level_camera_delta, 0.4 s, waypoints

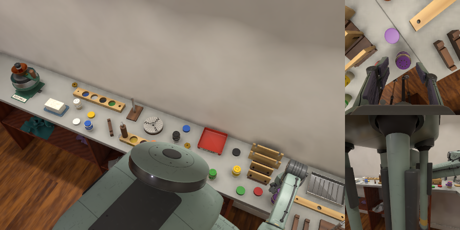R 468 1315 540, 0 100 0, 46 0 -89, 62. Base. Camera 1405, -1 80 60, 100 1 0

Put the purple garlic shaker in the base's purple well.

R501516499500500500500 B500500500
